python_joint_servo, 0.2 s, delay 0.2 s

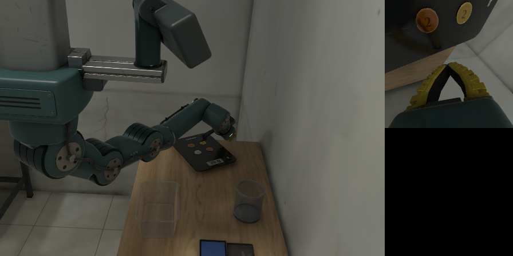R joints -58 50 20 25 13 -50 11, 411 614 49, 23 70 -68, -72 59 36, 0. Torso joints 242. Base. Camera 295 -646 775, -1 87 -49, 100 4 5
arm.servo_j([-1.006, 0.876, 0.347, 0.442, 0.231, -0.866, 0.200])
arm.gripper.move(0.000)
torso.move(0.242)
base.move(0.000, 0.000, 0.000)

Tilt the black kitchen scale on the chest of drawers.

arm.servo_j([-1.023, 0.778, 0.379, 0.477, 0.190, -0.838, 0.236])
